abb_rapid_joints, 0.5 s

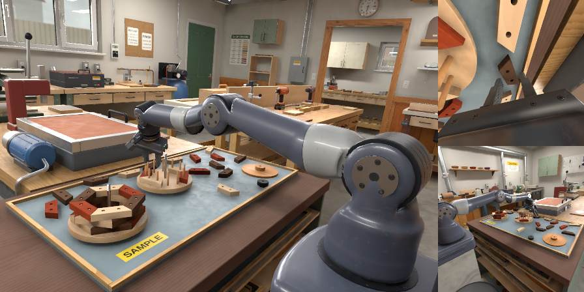R joints 4 90 4 -20 67 69, 826 -126 918, 31 -34 -89, 90 40 16, 38. Torso joints 585. Base. Camera -10 536 1286, 60 -75 -27, -77 -64 7
MoveAbsJ [4.3,89.9,4.0,-19.8,66.7,68.8], vmax, fine, tool0;
g_MoveTo 37.9;
Set_torso [585.0];
Set_base [0.0,0.0,0.0];

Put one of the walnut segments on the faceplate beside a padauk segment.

MoveAbsJ [4.3,90.3,4.4,-19.9,66.0,69.0], vmax, fine, tool0;
